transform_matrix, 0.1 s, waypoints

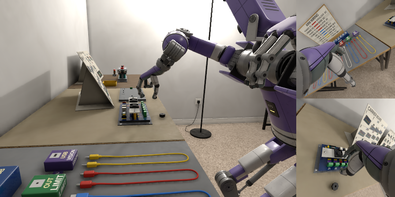R 539 -133 105, 0 -1 -100, 87 -49 1, 40, tips 15 19 124, 23 74 125, 6 74 125, -10 40 66. L 348 367 259, 0 0 -100, -100 0 0, 96, tips 15 12 123, 21 -106 124, 4 -106 125, -13 -107 122. Base. Camera 635 695 317, -11 -96 -26, -99 11 1
right matrix: 0.488 0.873 0.003 0.539 0.873 -0.487 -0.008 -0.133 -0.006 0.006 -1.000 0.105; gripper: 0.040; thumb: 0.015 0.019 0.124; index: 0.023 0.074 0.125; middle: 0.006 0.074 0.125; ring: -0.010 0.040 0.066
left matrix: -0.002 -1.000 -0.002 0.348 -1.000 0.002 0.001 0.367 -0.001 0.002 -1.000 0.259; gripper: 0.096; thumb: 0.015 0.012 0.123; index: 0.021 -0.106 0.124; middle: 0.004 -0.106 0.125; ring: -0.013 -0.107 0.122
base: 0.000 0.000 0.000

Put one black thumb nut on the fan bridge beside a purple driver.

right matrix: 0.337 0.942 0.004 0.532 0.942 -0.337 -0.008 -0.133 -0.006 0.006 -1.000 0.105; gripper: 0.041; index: 0.024 0.074 0.125; ring: -0.010 0.041 0.066
left matrix: -0.011 -1.000 0.001 0.348 -1.000 0.011 0.000 0.367 0.000 -0.001 -1.000 0.259
